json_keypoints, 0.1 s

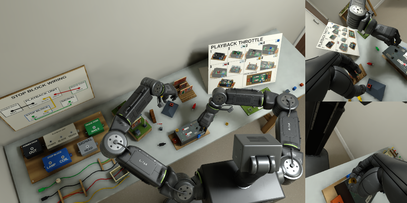R 394 -6 932, 0 0 -100, -71 70 0, 7, tips 12 28 104, 20 48 105, 4 48 105, -9 36 47, -18 35 43. L 504 170 1082, 0 0 -100, -33 94 0, 24, tips 13 -21 104, 20 -57 105, 6 -57 105, -8 -33 56, -18 -33 50. Base. Camera -136 378 2256, 48 -10 -87, -17 -99 2
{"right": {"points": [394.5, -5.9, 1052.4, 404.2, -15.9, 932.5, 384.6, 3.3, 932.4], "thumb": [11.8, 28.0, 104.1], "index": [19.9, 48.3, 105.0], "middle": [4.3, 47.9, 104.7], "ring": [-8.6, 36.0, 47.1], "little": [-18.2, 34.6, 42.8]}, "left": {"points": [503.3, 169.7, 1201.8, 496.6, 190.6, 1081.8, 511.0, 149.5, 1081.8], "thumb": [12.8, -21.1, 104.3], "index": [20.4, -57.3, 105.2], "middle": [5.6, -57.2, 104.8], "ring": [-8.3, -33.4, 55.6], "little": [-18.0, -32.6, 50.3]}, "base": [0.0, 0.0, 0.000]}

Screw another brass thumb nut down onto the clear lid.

{"right": {"points": [394.0, -5.8, 1049.7, 401.1, -13.2, 929.7, 386.8, 0.8, 929.7], "thumb": [12.1, 38.1, 101.1], "index": [18.8, 42.8, 103.2], "middle": [5.0, 43.0, 102.9], "ring": [-8.7, 36.2, 47.0], "little": [-17.8, 34.2, 43.2]}, "left": {"points": [503.3, 169.6, 1201.8, 496.5, 190.6, 1081.9, 511.1, 149.3, 1081.8], "thumb": [12.6, -21.0, 104.2], "index": [20.3, -56.8, 105.0], "middle": [6.0, -57.8, 104.9], "ring": [-8.3, -33.8, 55.4], "little": [-17.8, -32.6, 50.3]}, "base": [-0.1, 0.0, 0.000]}
